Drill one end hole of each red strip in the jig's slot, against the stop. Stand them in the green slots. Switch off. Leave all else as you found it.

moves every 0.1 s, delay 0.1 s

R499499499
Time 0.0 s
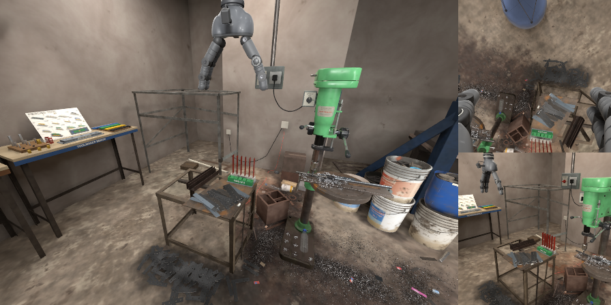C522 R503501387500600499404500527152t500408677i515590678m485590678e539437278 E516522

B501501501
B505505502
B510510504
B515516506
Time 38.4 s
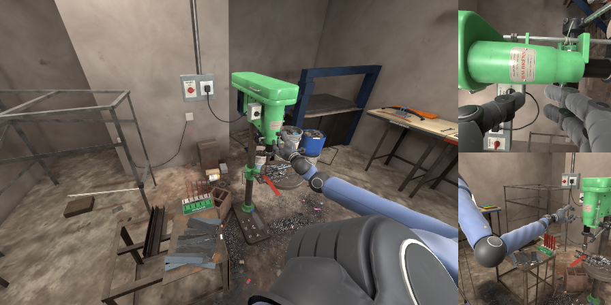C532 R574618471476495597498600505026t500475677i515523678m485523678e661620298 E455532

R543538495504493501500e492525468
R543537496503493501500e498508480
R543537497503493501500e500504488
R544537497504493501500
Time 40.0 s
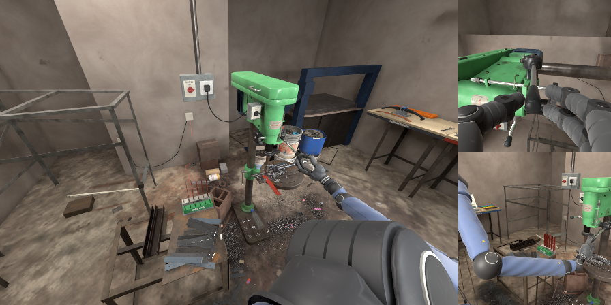C532 R615657483452479585489598518026t500475677i515523678m485523678e652633303 E455532

hold
hold
hold
hold
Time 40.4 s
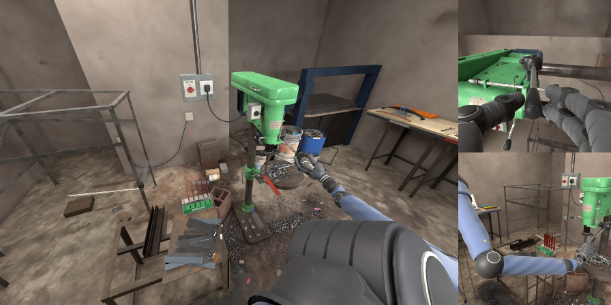C532 R615657485452480585489598517026t500475677i515523678m485523678e652633303 E455532

hold
R499498500
hold
hold
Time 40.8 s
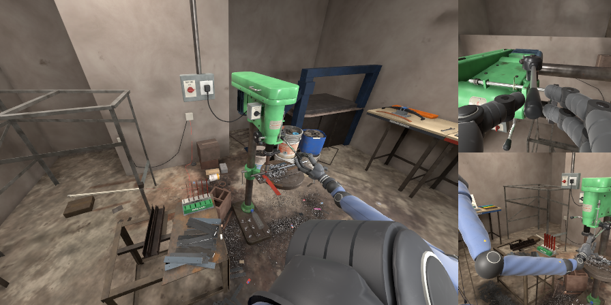C532 R615657485452480586489598517026t500475677i515523678m485523678e651633304 E455532

hold
R499501499t500504500i500497500m500496500
R499504500t500505500i500496500
R498509502501500501500t500501500m500495500
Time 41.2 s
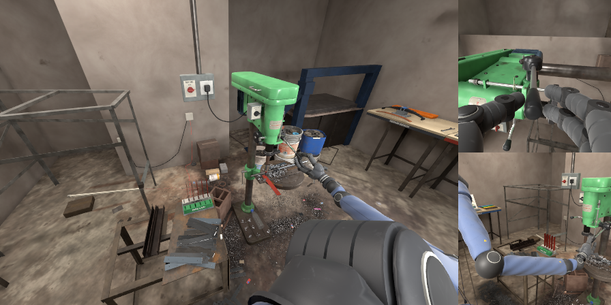C532 R615657485452479585489598518024t500475677i515522678m485522678e651633304 E455532

R497515505502500501500t500500499i500496500m500495500
R496522508503500501500i500496500m500495500
R495527511504500502500i500496500m500495500
R495529512504501502500t500501500i500496500m500495500
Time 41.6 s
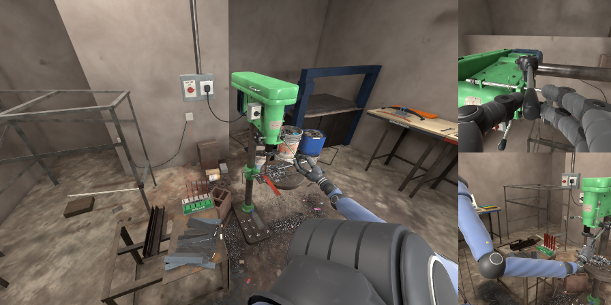C532 R614665488452475584487597521021t500473677i515517678m485516678e644641310 E455532

R494527513504501502500t500501500i500496500m500495500
R495520511503500502500i500496500m500495500
R496513508i500496500m500495500
R497507504i500496500m500495500
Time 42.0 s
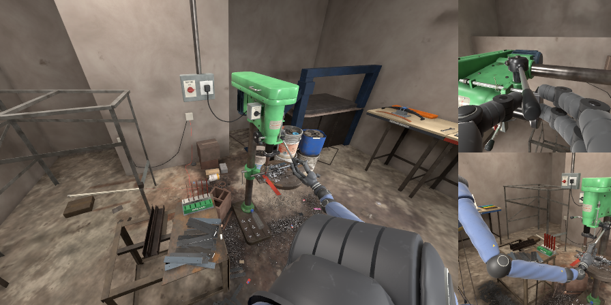C532 R612675492454469583484595527018t500471677i515513678m485511678e634649317 E455532

R498503502500500500500i500496500m500500499
R498502502501500500500i500496500m500501499
R498502503t500507498i500498499m500495498
R498502503t500514496i500494497m500489497
